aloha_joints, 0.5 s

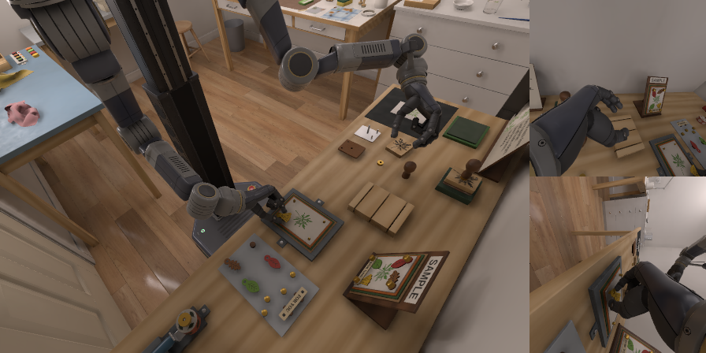R joints 11 -5 -9 84 58 -65 -147, 431 -62 831, 68 23 -69, -32 95 0, 9, tips 15 30 125, 15 64 125, 7 44 68, -10 41 61, -21 40 55. L joints -6 50 71 63 14 -94 -32, 596 241 1000, 1 -80 -60, -100 -1 0, 40, tips 15 -20 124, 24 -74 126, 7 -75 126, -10 -40 66, -22 -39 60. Torso joints 701. Base. Camera 723 -316 1484, -50 39 -77, 71 70 -11
[-0.098, 0.872, 1.241, 1.091, 0.248, -1.649, -0.560, 0.41, 0.015, -0.020, 0.124, 0.024, -0.074, 0.126, 0.007, -0.075, 0.126, -0.010, -0.040, 0.066, -0.022, -0.039, 0.060, 0.190, -0.084, -0.155, 1.458, 1.006, -1.126, -2.565, 0.09, 0.015, 0.030, 0.125, 0.015, 0.064, 0.125, 0.007, 0.044, 0.068, -0.010, 0.041, 0.061, -0.021, 0.040, 0.055, 0.701, 0.000, 0.000, 0.000]

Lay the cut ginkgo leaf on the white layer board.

[-0.099, 0.872, 1.241, 1.092, 0.248, -1.649, -0.560, 0.42, 0.015, -0.020, 0.124, 0.024, -0.074, 0.126, 0.007, -0.075, 0.126, -0.010, -0.040, 0.066, -0.021, -0.039, 0.059, 0.188, -0.082, -0.156, 1.450, 1.009, -1.121, -2.570, 0.08, 0.015, 0.030, 0.125, 0.015, 0.064, 0.125, 0.007, 0.044, 0.068, -0.010, 0.040, 0.062, -0.021, 0.040, 0.055, 0.701, 0.000, 0.000, 0.000]
